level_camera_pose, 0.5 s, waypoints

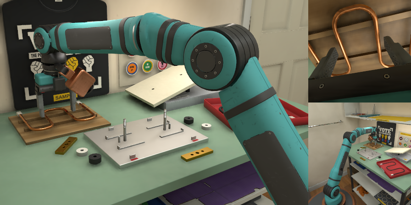R -297 390 999, 0 100 0, 83 0 56, 89. Camera 432, 1 34 94, 100 -2 0
R426597500500600500583500556089

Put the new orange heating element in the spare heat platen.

R426601500500600500583500556089
